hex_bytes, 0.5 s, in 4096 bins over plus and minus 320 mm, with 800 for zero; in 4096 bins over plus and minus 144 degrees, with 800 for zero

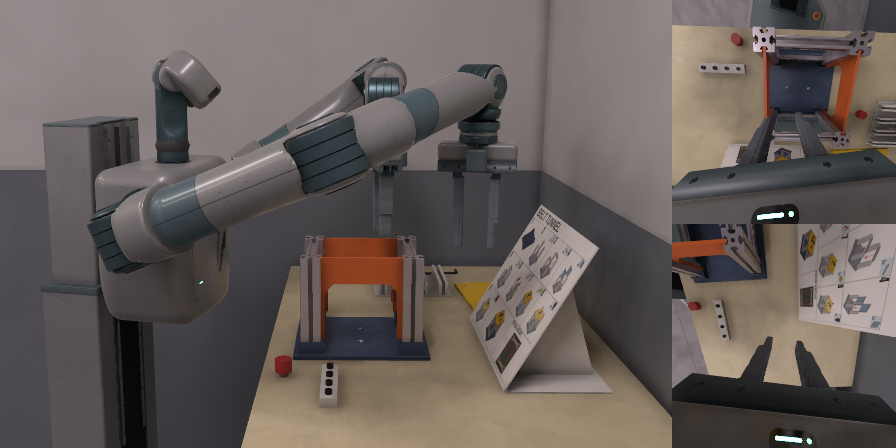R 236 302 1370, 0 100 0, 98 0 -21, 42. L 92 328 1607, 0 100 0, -16 0 99, 42. Base. Camera 580, 0 20 98, 100 0 0

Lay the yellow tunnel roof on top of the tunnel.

807802800800800800AB44FC9D58858008036A1AB8800800800
